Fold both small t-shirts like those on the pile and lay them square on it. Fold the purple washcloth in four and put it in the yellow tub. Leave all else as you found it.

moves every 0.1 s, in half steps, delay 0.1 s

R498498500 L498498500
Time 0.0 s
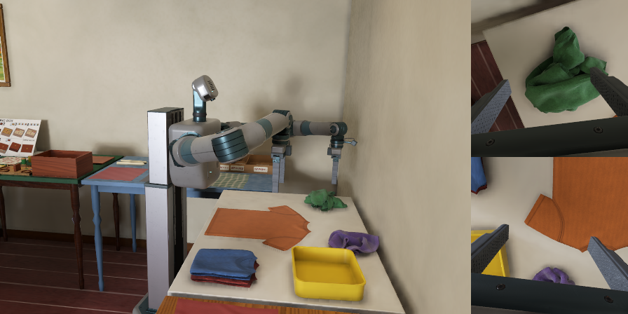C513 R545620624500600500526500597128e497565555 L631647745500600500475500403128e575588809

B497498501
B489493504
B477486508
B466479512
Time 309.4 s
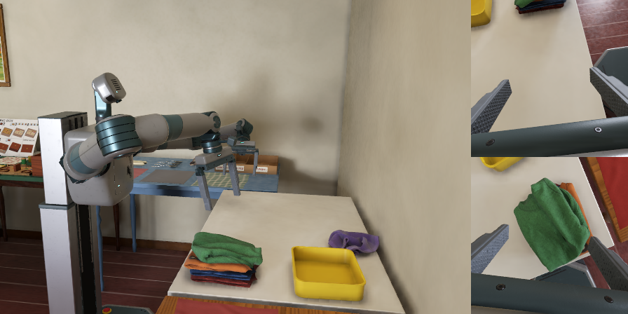C513 R493616562521598498435512425128e427549496 L506626688492571430401500511127e445604782

R482498540 L482498540 B509483500
R482500538 L480498537 B509484500
R480500537 L482498538 B509484500
R482498540 L482498540 B509484500
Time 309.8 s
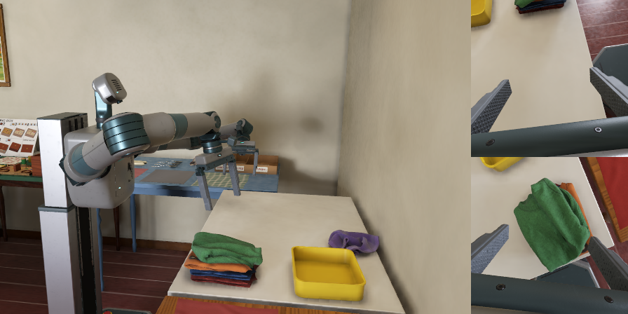C513 R494616562521598498435512425128e433548492 L506626688492571430401500511127e442603778

R482498540e519484523 L482498540 B508484500
R482498538e516482525 L482498538 B508485500
R482498538 L482498536 B508485500
R482498538 L482498538 B509485500
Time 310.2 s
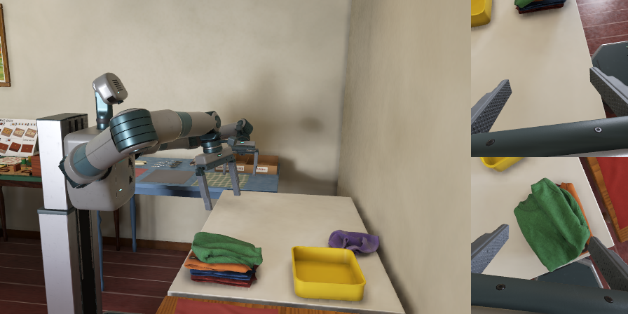C513 R493616562521598497435512425128e439545489 L506626688492571430401500511127e440601775

R482500536 L484498536 B509485500
R482500534 L482498534 B508485500
R482500534 L482498534 B508486500
R482498534 L481496533 B507486500
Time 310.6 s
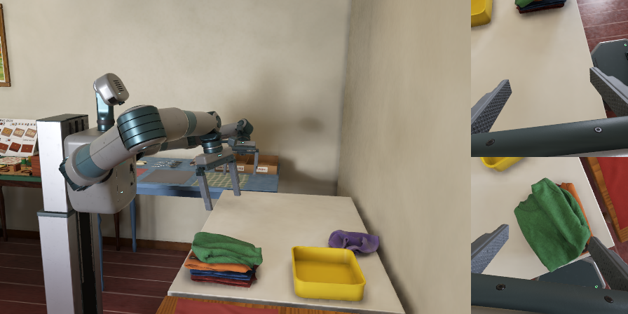C513 R494616562521598497435512425128e444543487 L507626688492571430401500511127e438600771

R482498534 L482496534 B508486500
R485498532 L485498532 B507486500
R485498530 L485498530 B507487500
R485498530 L485498530 B507488499
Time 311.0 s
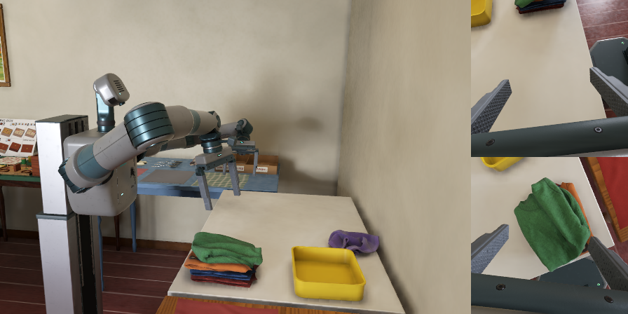C513 R494616562521598497435512425128e450541485 L507626688492571430401500511127e436599768

R483498530 L483498530 B507488500
R485498528 L485498528 B507488500
R486500526 L488498526 B506488500
R486498526 L488496524 B506489499
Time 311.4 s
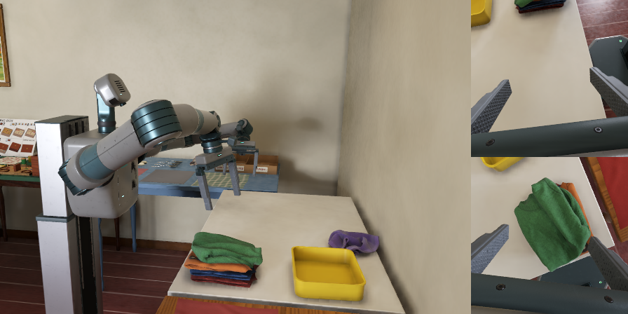C513 R494616562521598497435512425128e454539484 L506626688492571430401500511127e434597764

R486500524 L488498524 B506490500
R488498524 L486498524 B506490500
R488498524 L488498524 B505490500
R488498522e509488522 L488498522 B505491500
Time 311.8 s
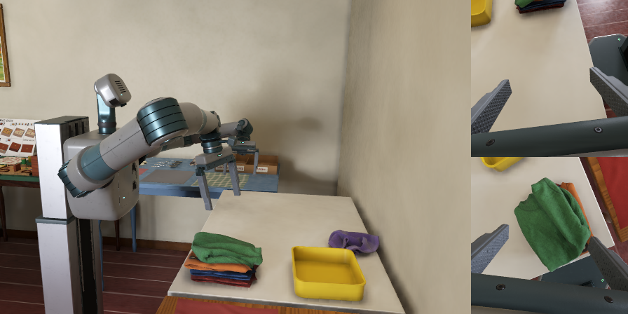C513 R494616563521598497435512425128e458538483 L507626688492571430401500511127e433596761

R487498518 L487496518 B505491500
R489498518 L489498518 B505492500
R491500517 L491498517 B504492500
R492500515 L491498517 B504493500
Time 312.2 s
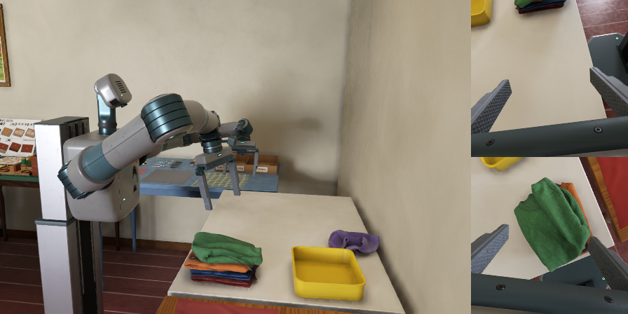C513 R493616562521598497435512425128e461536482 L507626688492571430401500511127e432595758

R491498517 L491498517 B503493500
R490498515 L490496515 B503494500
R492498513 L492498511 B503495500
R492498511 L493498509 B503495500
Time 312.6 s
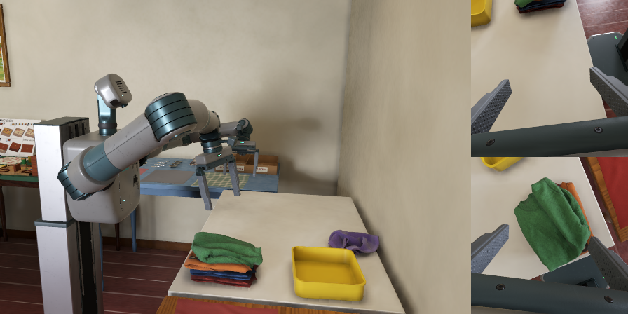C513 R493616563521598497435512425128e463535482 L507626688492571430401500511127e431594756

R494500509 L494498509 B502496500
R495500507 L493498507 B502496500
R493498505 L493496507 B502497500
R493498505 L493498505 B502497500
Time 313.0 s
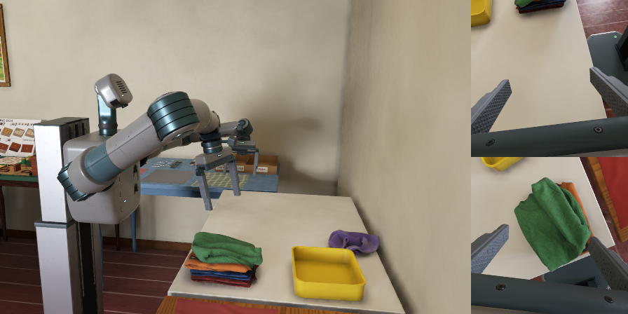C513 R493616563521598498435512425128e465534482 L507626688492571430401500511127e430593754

R495498503 L495498503
B501499500
R498498502 L496498501
hold
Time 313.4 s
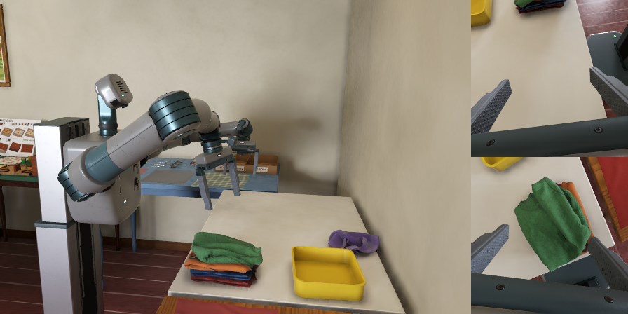C513 R493616563521598498435512425128e466534482 L507626688492571430401500511127e430593753

hold
hold
R511500496502496502500 L498500475504500499500
R524502492501494506500 L497502453508500499500
R538506488502490511500 L496502426512500498500
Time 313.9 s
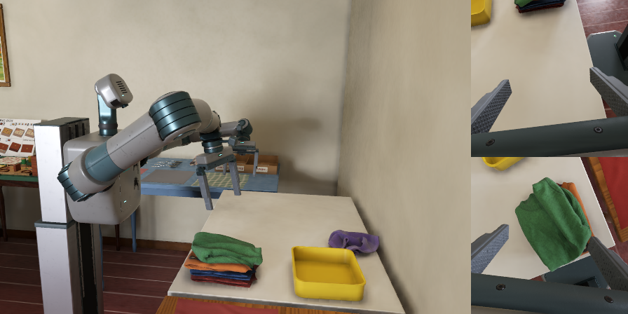C513 R494616563520598498436512424128e466534482 L506626687492572431401500511127e430593753

R545510483504488511500 L497504415516500499500
R550514480504486513500 L495504402519500497500
R553518474504484513500 L497506394519500497500
R555520472504482515500 L496506386521500497500
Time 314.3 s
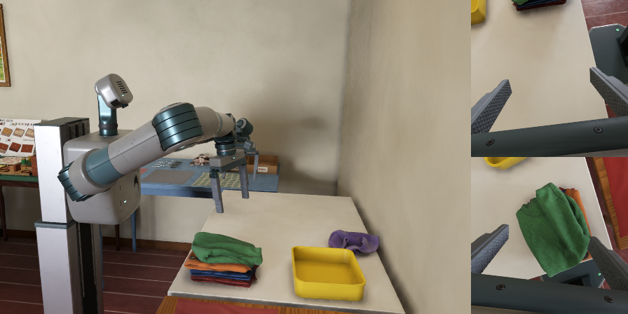C513 R503618560513599501441508420128e468540479 L506627672493578438401500511127e436595751

R557524471506482515500 L497506382521500497500
R558526469506482515500 L495506380521500497500e604520446
R558528467506482515500 L495506380521500497500e609516436
R554528468506482515500 L494504384521500497500e610510430
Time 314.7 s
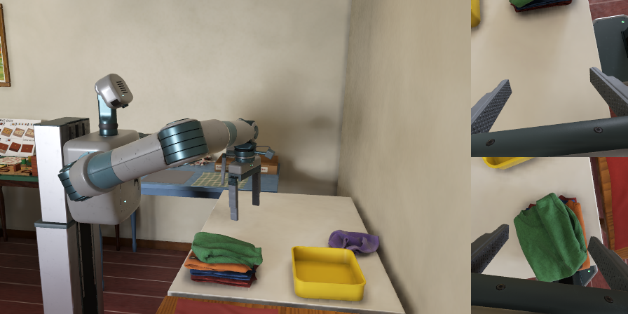C513 R513622555502600505449505414128e471549477 L506629652494585448401500511127e451600745

R549528469504484515500 L496504388521500497500
R545530471504484513500 L497504394519500497500
R539530474504486511500 L495504402517500497500
R532530479502488511500 L495504414514500498500
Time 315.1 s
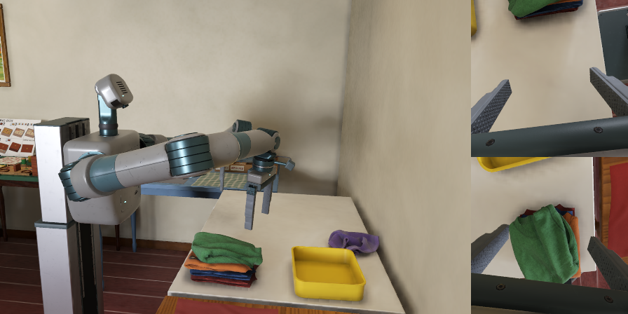C513 R522627550492599508458504409128e475557477 L505630633495591459401500511127e470601732

R521528483503490509500 L495502428512500498500
R511520492 L497500453
L498498477504500499500
hold
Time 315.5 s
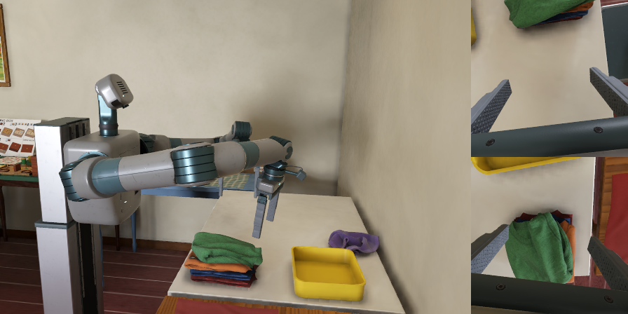C513 R526632548487599509463503407128e477562479 L505631622496594466401500511127e482600719

hold
hold
R498498498500500500500
hold
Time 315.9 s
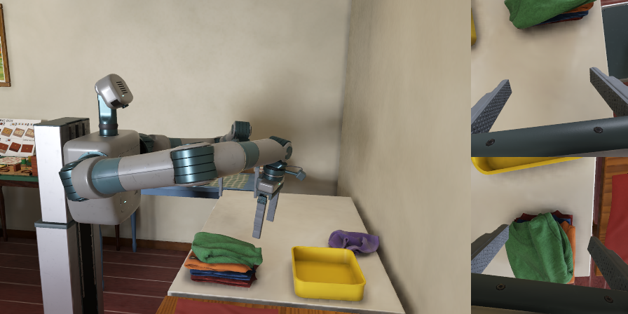C513 R526632548487599509463503407128e477562479 L505631622497594466401500511127e483600718

hold
L498498498
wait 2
R495518519497490495460
R492536539496480489460
R485556556492472485460
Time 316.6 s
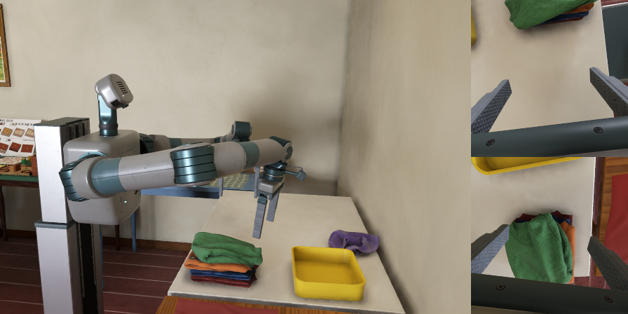C513 R526633548487599508464503407114e478562479 L505631621497594466401500511127e483600718

R485564558493470483460e524514538
R484568548493470483460
R488570537494472485485
R493568519496480489500
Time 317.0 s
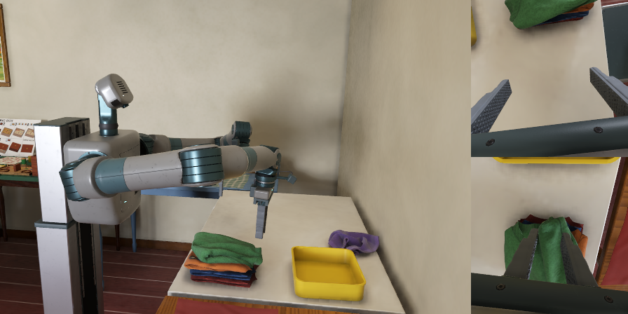C513 R524643558496600502480501402035e481564485 L505631621497594466401500511127e483600718

R497562508499490496500
R498554500
R498546500
R498536500
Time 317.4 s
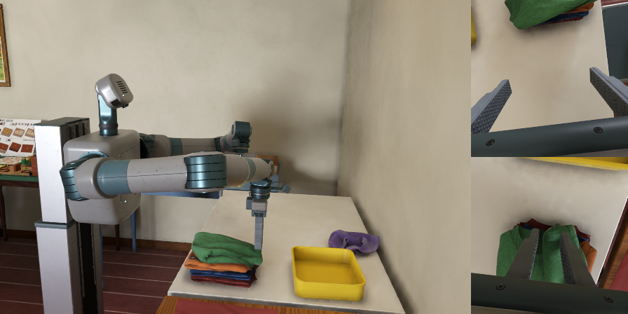C513 R523655560500600500489500401034e484570487 L505631621497594466401500511127e483600718

R498524500
hold
R498504498
hold
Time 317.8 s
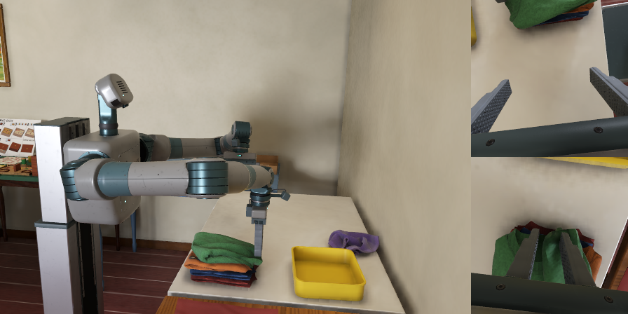C513 R523660560500600500489500401034e484573487 L505631621497594466401500511127e483600718

R496500497500500500492
hold
hold
hold
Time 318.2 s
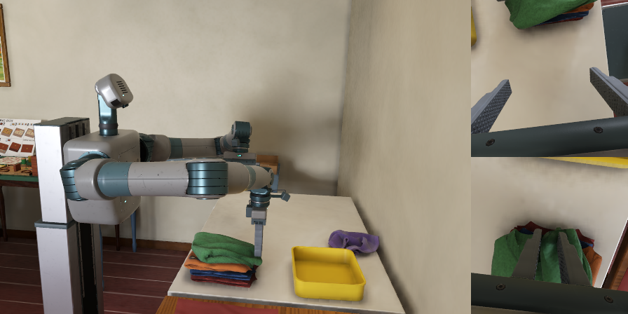C513 R523660560500600500489500401026e484573487 L505631621497594466401500511127e483600718

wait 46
R498498498500500498490
hold
hold
hold
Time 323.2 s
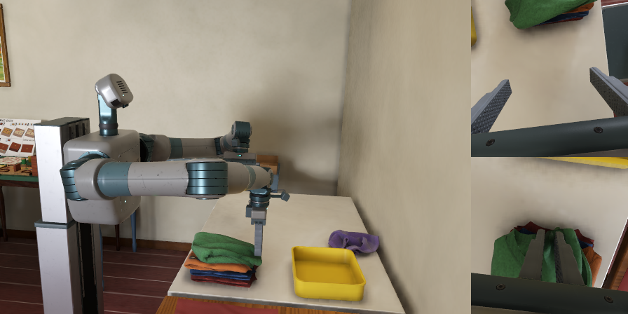C513 R523660560500600500489500401016e484573487 L505631621497594466401500511127e483600718

R498498498500500500492
hold
R498498498500500500495
hold
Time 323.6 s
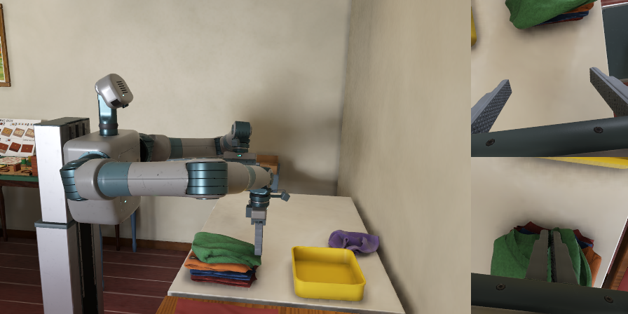C513 R523660560500600500489500401004e484573487 L505631621497594466401500511127e483600718

R496498497
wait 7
R499500496
hold
hold
hold
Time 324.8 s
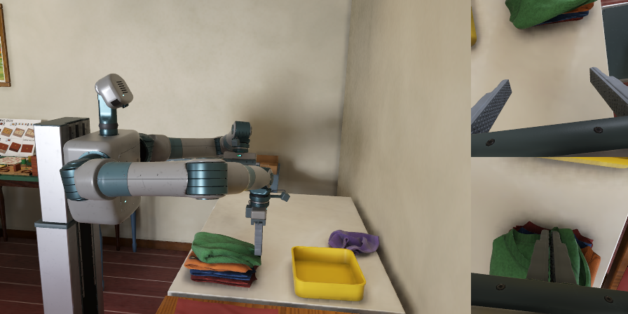C513 R523660560500600500489500401004e484573486 L505631621497594466401500511127e483600718

hold
R496480499
R496460499
R492438501
R488428502
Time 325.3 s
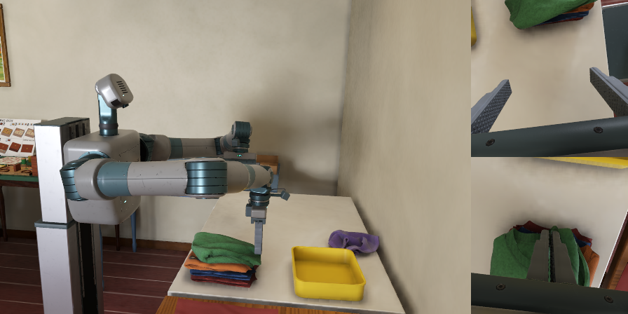C513 R523658559500600500489500401004e484572486 L505631621497594466401500511127e483600718

R483420505e490454500
R479416507e488448502
R472414508
R470414509
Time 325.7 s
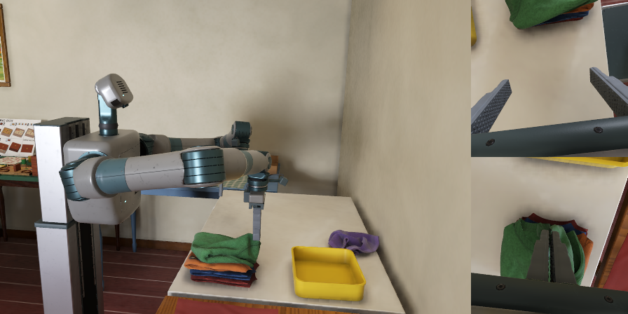C513 R521645560501600500489500401004e482564486 L505631621497594466401500511127e483600718

R468418509
R471422505
R475432504
R479442503
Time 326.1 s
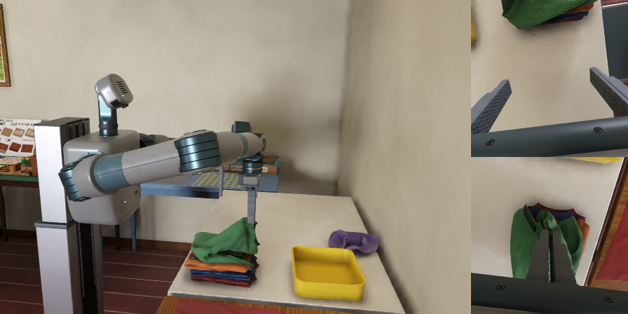C513 R516631562501600500489500401004e479555486 L505631621497594466401500511127e483600718

R486464502
hold
hold
R498498498
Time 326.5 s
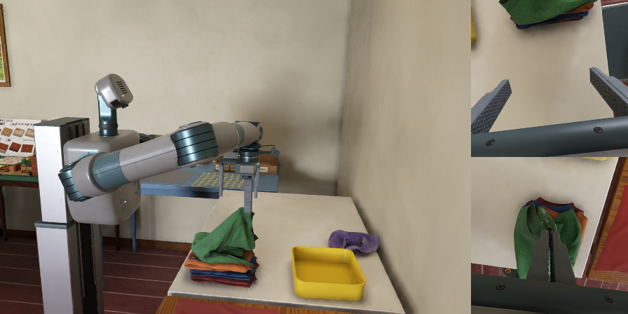C513 R514624562500600500489500401004e477551486 L505631621497594466401500511127e483600718

hold
hold
hold
R498498500
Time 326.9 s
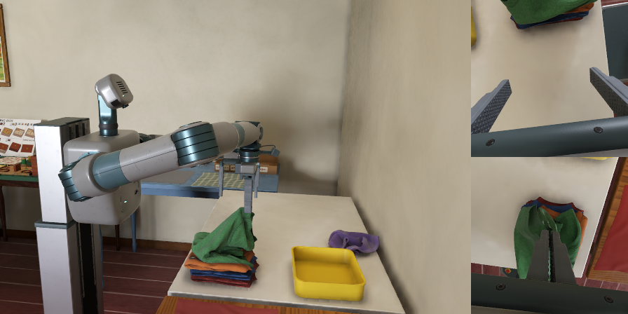C513 R514624562500600500489500401004e477551485 L505631621497594466401500511127e483600718

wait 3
R494482499500500498500
R490464500501500496500
R482444499499500494500
R476434500499500494500
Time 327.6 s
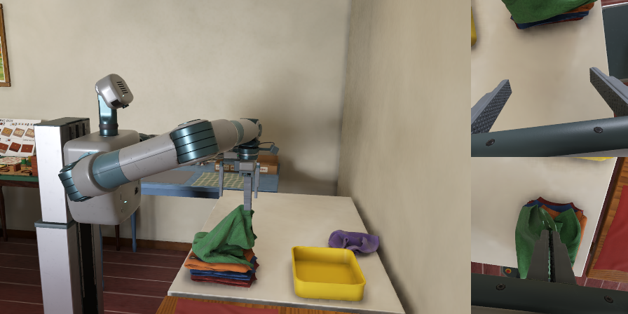C513 R513620563502600500489500401004e477550485 L505631621497594466401500511127e483600718

R469426501499500492500
R465424503499500492500
R461422502499500492500e470448497
R459422502499500492500
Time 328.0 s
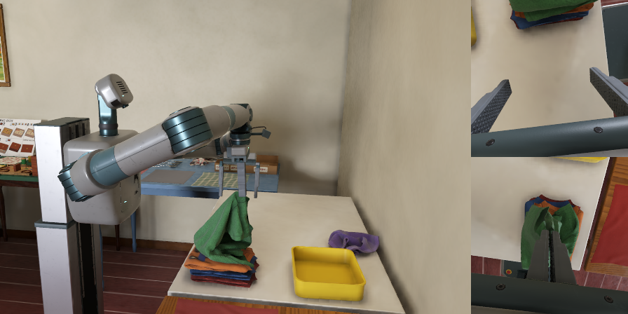C513 R508608563507600499489500401004e473543485 L505631621497594466401500511127e483600718

R461424502499500492500
R463428502499500492500
R471436502499500494500
R478446500499500494500
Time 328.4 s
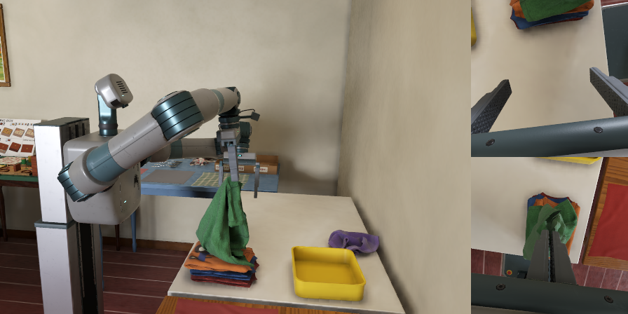C513 R502595564512599499489500401004e467534484 L505631621497594466401500511127e483600718

R488466500
hold
R496494499
hold
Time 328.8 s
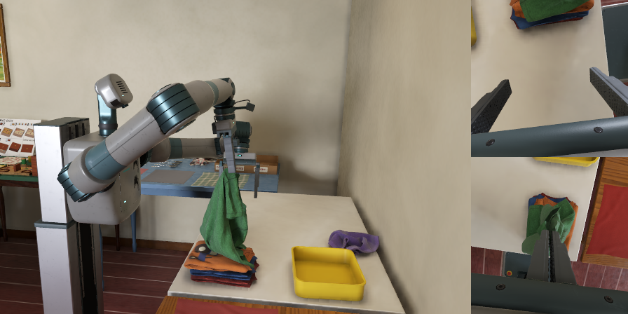C513 R500590564514599498489500401004e464530485 L505631621497594466401500511127e483600718

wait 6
R498496498 L498496498
R498488498e502492500 L498488498e500490498
R498478498e502480500 L498478498e500478498
R496464499e502466500 L498464500e500464500
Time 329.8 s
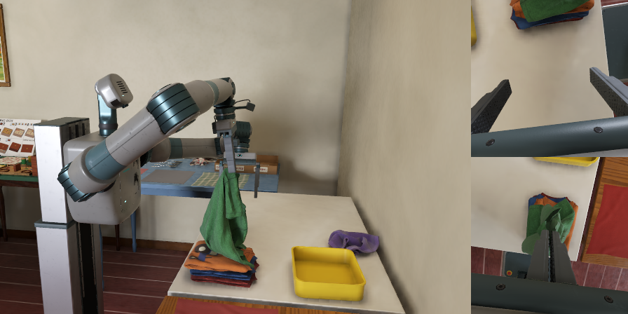C513 R500589564514599498489500401004e464529485 L505631621497594466401500511127e483600718

R496454499e502458500 L496454499e500456500
R496444499e502452500 L496444499e502450498
R498434500e500446502 L496434497e505444497
R498438498e502448502 L498438498e503446496
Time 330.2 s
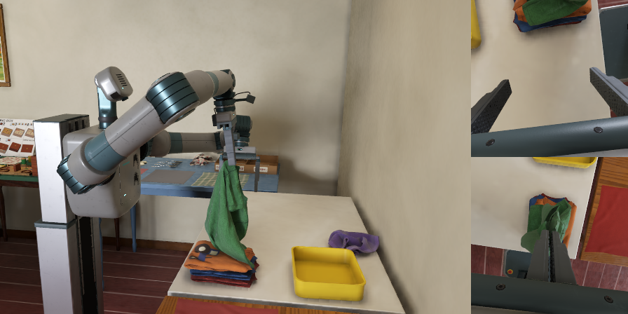C513 R500582564514599498489500401004e464522485 L505623621497594466401500511127e483593718

R498440498e502448500 L498440498e503446496
R496442497e502448500 L498442500e502446498
R496444499e502450500 L498444500e502448498
R496448499e504454501 L498448500e500452498
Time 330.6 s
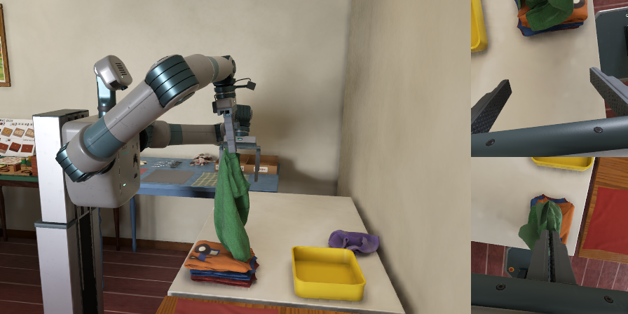C513 R500572564514599498489500401004e464512485 L505613621497594466401500511127e484583718

R496448499e504454501 L498448500e502452498
R498450498e504454501 L498448498e502452498
R498450498e502454500 L498448498e502452498
R498452498e502456500 L496450497e502454498
